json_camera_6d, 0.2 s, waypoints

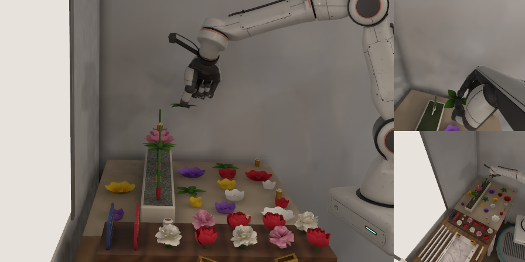R -42 -80 1708, -34 90 26, 12 -24 96, 0, tips 25 50 154, 26 81 157, 9 62 97, -14 58 86, -31 57 78. Base. Camera 553, 5 -97 -24
{"arm": {"position": [-0.042, -0.080, 1.708], "rotation": [-0.932, -0.363, 0.022, 0.115, -0.237, 0.965], "gripper": 0.000, "thumb": [0.025, 0.050, 0.154], "index": [0.026, 0.081, 0.157], "middle": [0.009, 0.062, 0.097], "ring": [-0.014, 0.058, 0.086], "little": [-0.031, 0.057, 0.078]}, "base": [0.000, 0.000, 0.000]}

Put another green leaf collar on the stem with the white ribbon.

{"arm": {"position": [-0.074, -0.087, 1.699], "rotation": [-0.935, -0.342, -0.095, -0.009, -0.244, 0.970], "gripper": 0.000, "thumb": [0.025, 0.051, 0.154], "index": [0.026, 0.080, 0.156], "middle": [0.009, 0.062, 0.098], "ring": [-0.015, 0.058, 0.086], "little": [-0.030, 0.057, 0.078]}, "base": [0.000, 0.000, 0.000]}
